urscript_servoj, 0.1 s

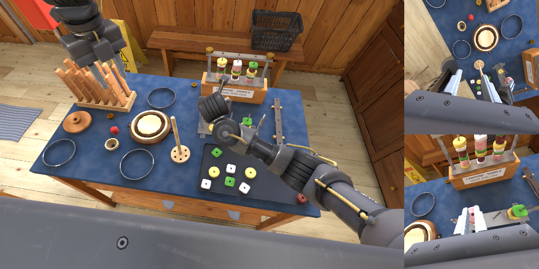R joints 41 1 -70 87 37 -85 -146, 617 16 191, 70 -2 -71, -3 -100 0, 13. L joints 134 36 -127 118 -66 26 -142, 467 280 421, 0 0 -100, 78 -62 0, 44. Torso joints 874. Base. Head 7 58. Camera 119 9 756, 53 6 -85, 12 -99 0
servoj([0.7218, 0.0184, -1.2165, 1.5182, 0.6371, -1.4799, -2.5403]) # right
rq_move(226) # right
servoj([2.3359, 0.6243, -2.2180, 2.0573, -1.1554, 0.4611, -2.4838]) # left
rq_move(152) # left
set_torso([0.874])
set_base([0.000, 0.000, 0.0000])
set_head([0.1222, 1.0125])

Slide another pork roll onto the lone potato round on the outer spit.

servoj([0.7030, 0.0146, -1.2102, 1.4941, 0.6269, -1.4468, -2.5347]) # right
set_base([0.000, 0.000, 0.0004])
set_head([0.1211, 1.0119])
